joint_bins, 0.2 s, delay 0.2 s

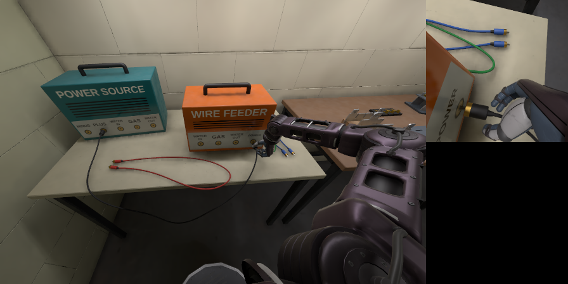R joints 99 83 -117 96 82 -61 158, 449 -450 865, 63 31 -71, -51 -53 -68, 29, tips 13 18 105, 20 60 105, 5 60 105, -8 34 55, -18 33 50. Torso joints 633. Base. Head -28 43. Camera 124 -42 1360, 65 -34 -68, -46 -89 0

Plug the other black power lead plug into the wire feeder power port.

128 128 128 128 128 128 128 37 128 131 128 128 125 128 128 125 128 128 128 128 128 128 128 128 128 128 128 128 128
